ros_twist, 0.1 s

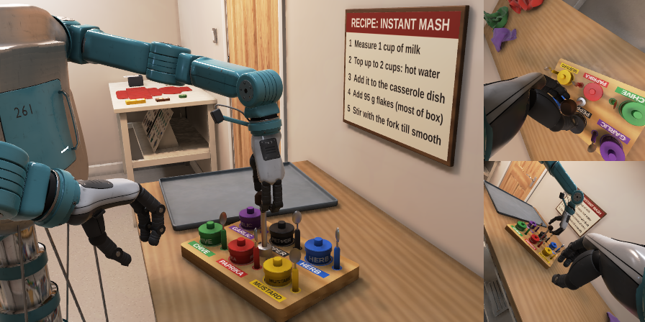R 476 -302 233, 18 30 -94, 47 81 34, 28, tips 15 26 125, 24 68 125, 6 69 125. L 579 55 165, -19 43 -88, -48 74 47, 40, tips 15 -20 124, 24 -74 125, 6 -75 125. Base. Camera 762 -817 530, -24 92 -31, 97 23 -5

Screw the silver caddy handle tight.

right_twist: {linear: {x: 0.000, y: 0.000, z: 0.000}, angular: {x: 0.00, y: 0.00, z: 0.00}}
right_gripper: {position: 0.028}
right_thumb: {thumb_x: 0.000, thumb_y: 0.000, thumb_z: 0.000}
right_index: {index_x: 0.000, index_y: 0.000, index_z: 0.000}
right_middle: {middle_x: 0.000, middle_y: 0.000, middle_z: 0.000}
left_twist: {linear: {x: 0.006, y: 0.001, z: -0.003}, angular: {x: 0.01, y: 0.02, z: 2.08}}
left_gripper: {position: 0.040}
left_thumb: {thumb_x: 0.000, thumb_y: 0.000, thumb_z: 0.000}
left_index: {index_x: 0.000, index_y: 0.000, index_z: 0.000}
left_middle: {middle_x: 0.000, middle_y: 0.000, middle_z: 0.000}
cmd_vel: {linear: {x: 0.000, y: 0.000}, angular: {z: 0.00}}
